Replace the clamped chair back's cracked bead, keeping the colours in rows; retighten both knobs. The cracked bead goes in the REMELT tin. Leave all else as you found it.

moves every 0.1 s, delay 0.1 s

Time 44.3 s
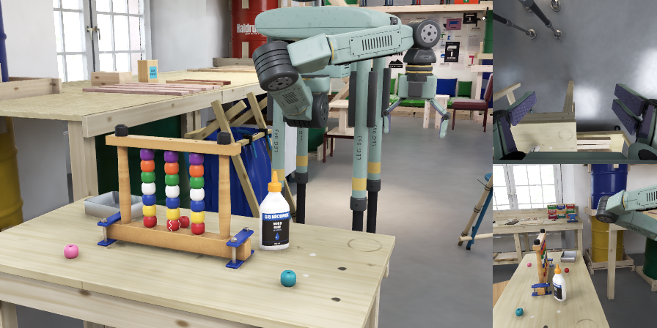C513 R606559576500600500590500457120e518516566

hold
R500497500
R500491500e500491500
R500482500e500482500
R500476500e500476500
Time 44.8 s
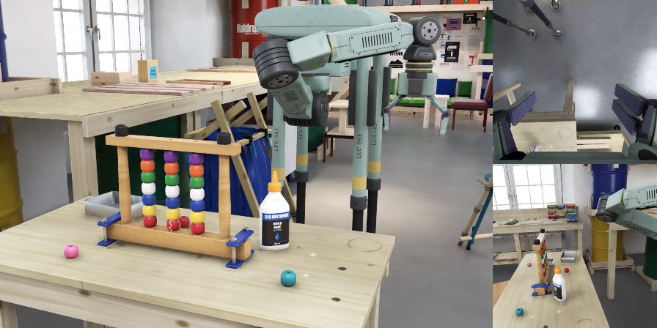C513 R606554575500600500590500457120e518512566

R500473500e501475501
R500475500e501477501
R500479500e500480500
R500482500e500481499
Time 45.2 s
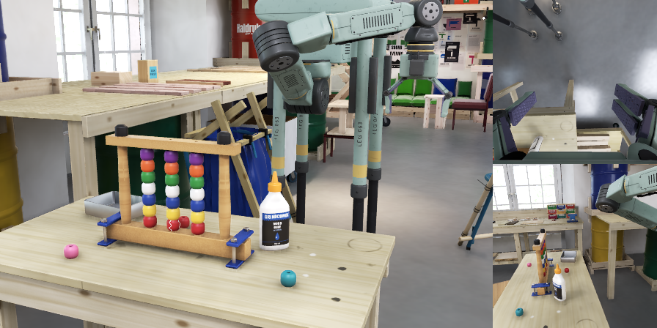C513 R606544576500600500590500457120e518503566

R500483500e500480499
R500490501e500486499
R500497500
hold
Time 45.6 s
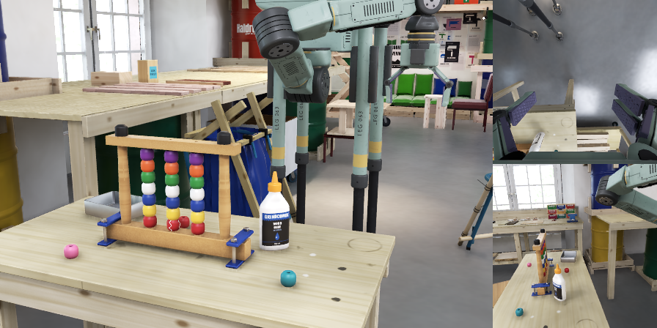C513 R606540576500600500590500457120e518497566

hold
hold
R499499499500502500460
R492498494500511500460
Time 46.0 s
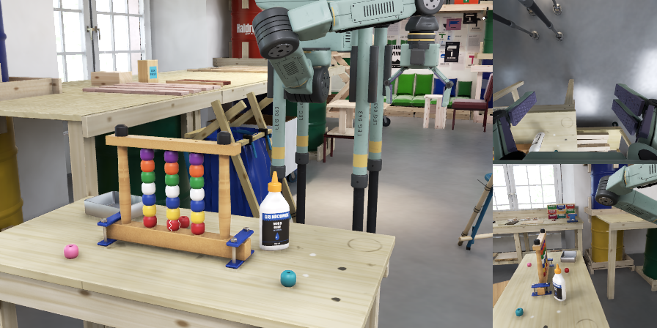C513 R605540575500600500590500456119e517497566

R483498488500522500460
R472497480500535500460
R463496473500546500460
R459495470500552500460e462495524
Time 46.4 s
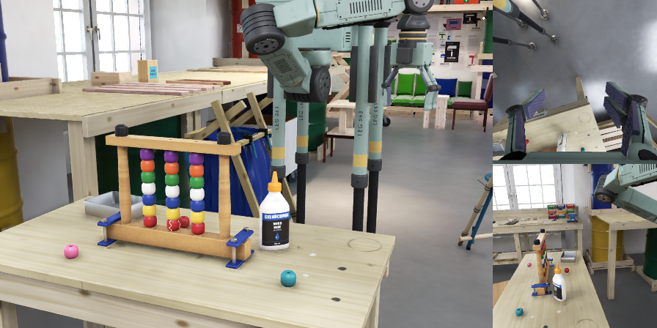C513 R595539568500600500561500421089e506494573

R458494469500555500460e465501521
R459495470500553500461
R459495470500554500500e473498522
R458495470500554501500e476501520
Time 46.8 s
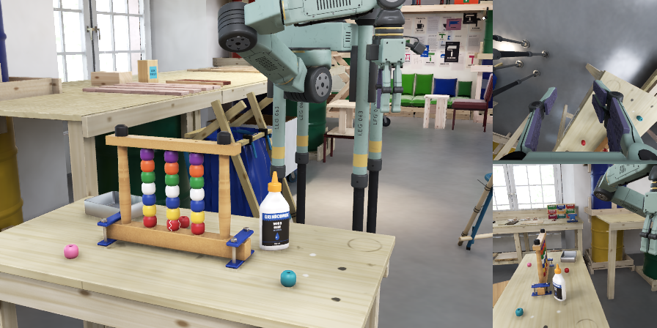C513 R577536555501600500486500401052e492493583

R459495470500553501500e481496521
R459496470500552501500e484492522
R459495470499553501500e486499516
R459495470499553501500e488498514
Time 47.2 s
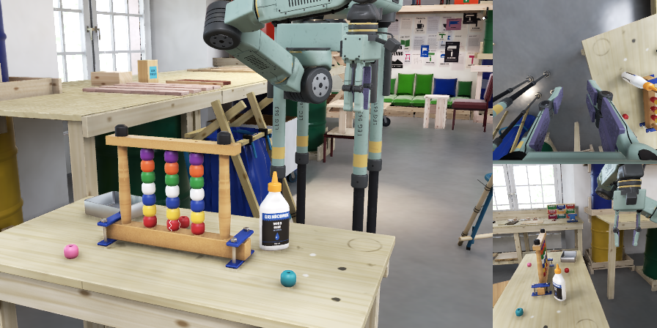C513 R560534543500600500421500438041e485492591

R459496469500554500500e491495514
R459495470500554500500e493500509
R459495470500554501500e495500507
R458495469500554501500e498497505
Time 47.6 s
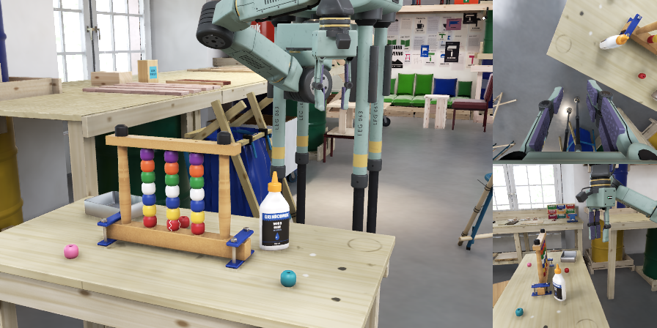C513 R542532531501600501401501511041e482492595

R458495469499554501500e498501501
R458495469499554501500e500501499
R460496470500553500500
R459496470500554501500
